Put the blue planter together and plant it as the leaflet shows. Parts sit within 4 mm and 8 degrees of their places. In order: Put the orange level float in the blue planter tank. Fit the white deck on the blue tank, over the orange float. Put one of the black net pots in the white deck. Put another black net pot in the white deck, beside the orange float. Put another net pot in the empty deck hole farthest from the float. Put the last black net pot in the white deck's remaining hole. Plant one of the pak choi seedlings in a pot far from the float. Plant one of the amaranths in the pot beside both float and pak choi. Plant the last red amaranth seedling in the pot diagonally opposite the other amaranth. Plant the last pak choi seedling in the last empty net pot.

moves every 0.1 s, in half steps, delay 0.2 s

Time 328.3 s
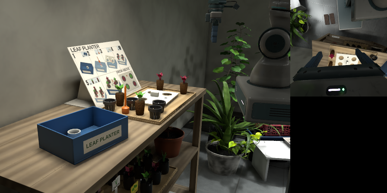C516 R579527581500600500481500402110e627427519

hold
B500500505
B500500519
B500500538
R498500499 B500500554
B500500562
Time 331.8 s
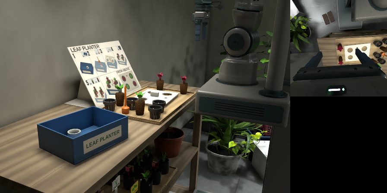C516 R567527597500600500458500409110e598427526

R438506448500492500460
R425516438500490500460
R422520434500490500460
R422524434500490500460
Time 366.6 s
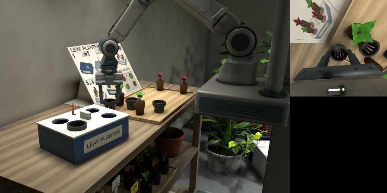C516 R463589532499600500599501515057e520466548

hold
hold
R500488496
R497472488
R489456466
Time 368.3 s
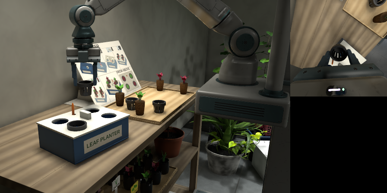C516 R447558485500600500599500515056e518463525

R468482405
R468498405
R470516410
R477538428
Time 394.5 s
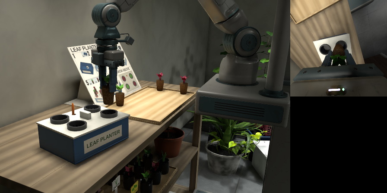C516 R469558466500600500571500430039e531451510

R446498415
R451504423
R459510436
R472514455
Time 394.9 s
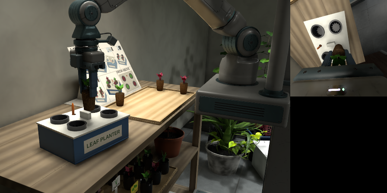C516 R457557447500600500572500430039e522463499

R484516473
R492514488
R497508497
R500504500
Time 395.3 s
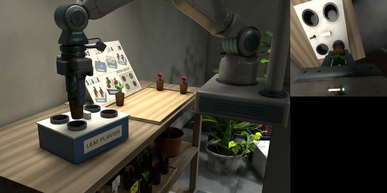C516 R451560438500600500571500430039e517474491

hold
hold
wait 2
R500514500
R500530500501498498500
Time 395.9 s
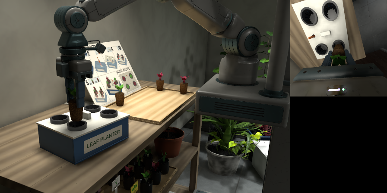C516 R451561438499600500571500430039e517475491

R500544500
R500548500
R502542501
R500530500
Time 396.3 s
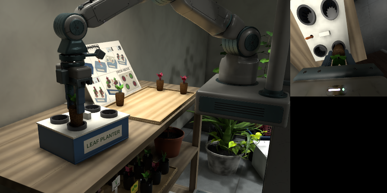C516 R451567438500600500572500431039e516478490

R500520500
R500512500
hold
R500500500500500500520
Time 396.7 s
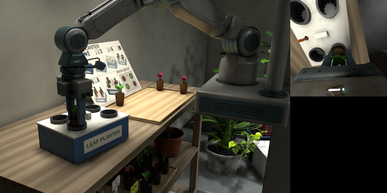C516 R451575438500600500572500431039e514481489

hold
hold
hold
hold
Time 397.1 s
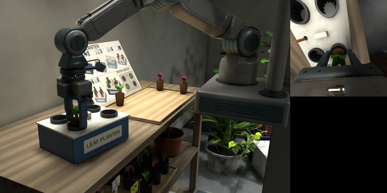C516 R451575438500600500572500431059e514482489

hold
R502486501
R502468501
R500440500
R500424504
R509426528500502500500
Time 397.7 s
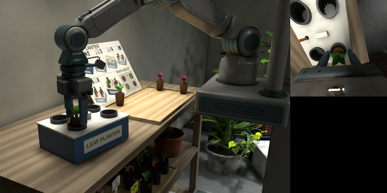C516 R451572438500600500572500431059e515480489

R521440555
R530456579500504500500
R535472592
R537484598500504500500
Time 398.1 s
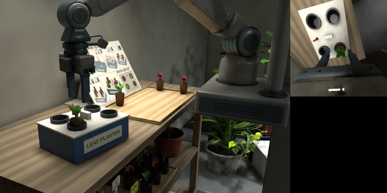C516 R453557444500600500572500430059e519469495

R537490600501504498500
R537494600501504498500
R538496600500504500500
R538498600500504500500
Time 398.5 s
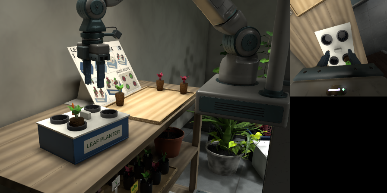C516 R461553465500600500569500428059e527455508

R538500600501504498500
R537502600501504498500
R537502600500504500500
R537502600500506500500
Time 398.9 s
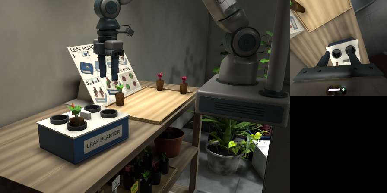C516 R470552487500600500567500426059e536445519

R537504600
R537506600501504498500
R537508598501504498500
R537508598500504500500
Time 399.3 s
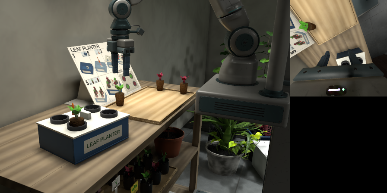C516 R478553508500600500565500424059e545440528

R537508600500504500500
R538508600500504500500
R537508600500506500500
R537510598
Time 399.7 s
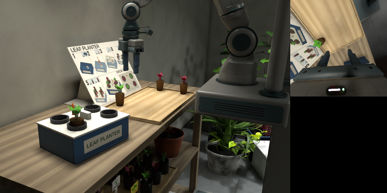C516 R486555530500600500562500422059e551437535

R536512597503504499500
R535510599503504499500
R537512598500504500500
R537512598500506500500
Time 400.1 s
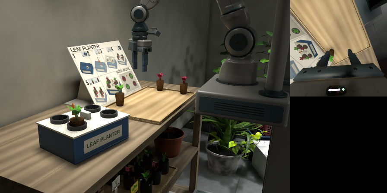C516 R495557552500600500559500420059e556436542

R537512600
R536514597500504500500
R537516598500504500500
R537516600500504500500
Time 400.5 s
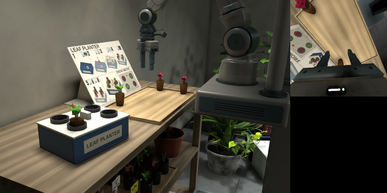C516 R503560574500600500557500418059e558437550

R536516597500504500500
R536518597502504501500
R536520595502504501500
R531520586500504500500
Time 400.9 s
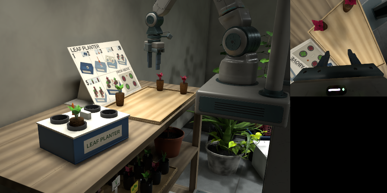C516 R511563595500600500554500416059e560440561

R526520575500504500500
R519520555
R513518534
R508514517
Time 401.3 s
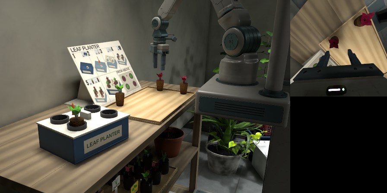C516 R518568614500600500552500414059e561445571

R501508507
R500504500
hold
R500500500
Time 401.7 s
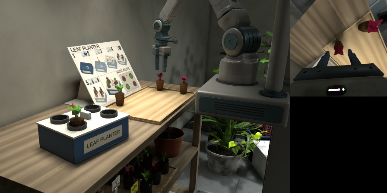C516 R520571619500600500552500414059e561448575

hold
hold
hold
R500514500
R500530500
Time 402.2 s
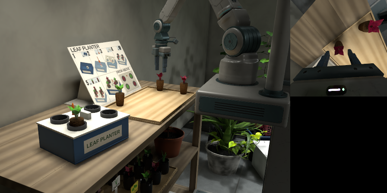C516 R520571619500600500552500414059e561448575

R498548499
R498558499500500500497
R500552500
R500538500500502500497
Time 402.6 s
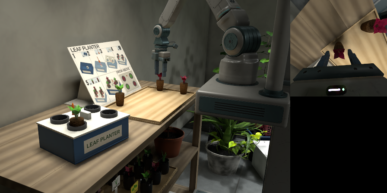C516 R520579619500600500552500414058e559451578

R501522498
R500512500500500500497
hold
R500502500500500500497
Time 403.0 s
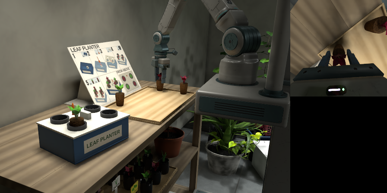C516 R520586619500600500551500414050e556456582

hold
R500500500500500500497
hold
R500498500500500500497
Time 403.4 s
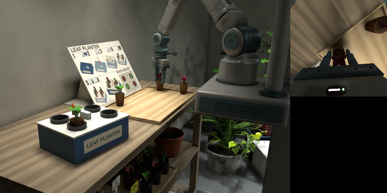C516 R520587619500600500551500414044e555456582

hold
R500500500500500500497
hold
R500500500500500500497
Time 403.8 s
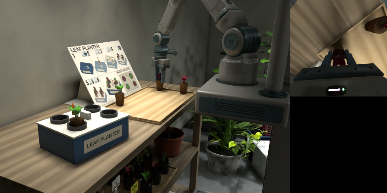C516 R520587619500600500551500414039e555456582

hold
hold
R500500500500500500496
R500500500500500500508
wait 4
R500488496
R496472489
R484458467
R471450443
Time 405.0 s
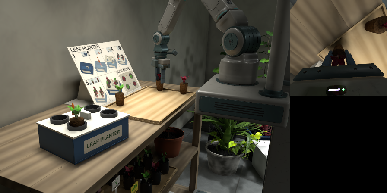C516 R520586619500600500551500414039e556456582

R462452424500502500500
R459458416
R459464411500502500500
R457468411500502500500
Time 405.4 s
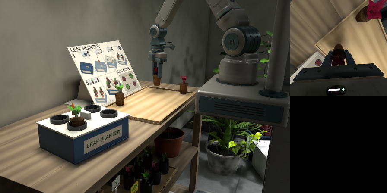C516 R514576608500600500551500414039e556448572

R455470410
R453472409498502499500
R455474410
R455476410500502500500
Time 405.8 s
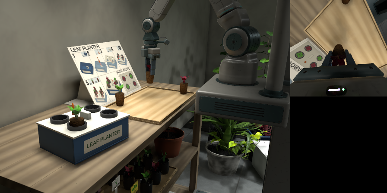C516 R504569588500600500550501413039e553443559

R456478408500502500500
R456478408500502500500
R453478409500502500500
R454480407500502500500
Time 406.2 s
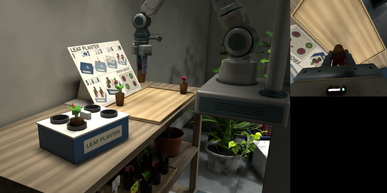C516 R494563568500600500548500412039e551440549

R454482407499502502500
R456482408499502502500
R455482410500502500500
R453484409500502500500
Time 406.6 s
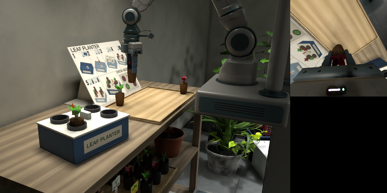C516 R484559547500600500547500412039e548440540

R454486407500502500500
R454486407498502499500
R454486407498502499500
R454488407499502502500
